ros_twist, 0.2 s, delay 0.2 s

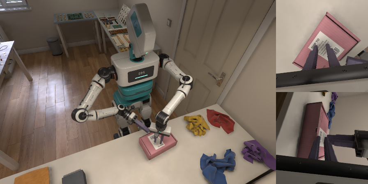R 399 -61 96, 80 52 -32, 36 2 93, 14. L 503 -33 95, 3 0 -100, -67 -74 -3, 28. Base. Camera 895 -398 1054, -65 32 -69, 43 90 2

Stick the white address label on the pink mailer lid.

right_twist: {linear: {x: 0.000, y: 0.000, z: 0.000}, angular: {x: 0.00, y: 0.00, z: 0.00}}
right_gripper: {position: 0.014}
left_twist: {linear: {x: -0.086, y: -0.003, z: -0.056}, angular: {x: 0.00, y: 0.00, z: 0.00}}
left_gripper: {position: 0.028}
cmd_vel: {linear: {x: 0.000, y: 0.000}, angular: {z: 0.00}}
